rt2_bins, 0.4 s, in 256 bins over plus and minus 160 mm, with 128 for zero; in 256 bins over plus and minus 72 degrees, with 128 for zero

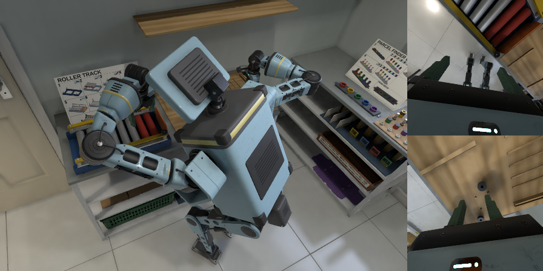R 213 -555 875, 1 1 -100, 76 -65 0, 44. L 413 129 1066, 0 0 -100, 0 -100 0, 110. Base. Camera -198 697 1880, 32 -58 -75, -83 -55 7

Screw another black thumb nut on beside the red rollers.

0 78 76 118 128 128 141 154 128 128 128 128 128 128 0 128 128 128
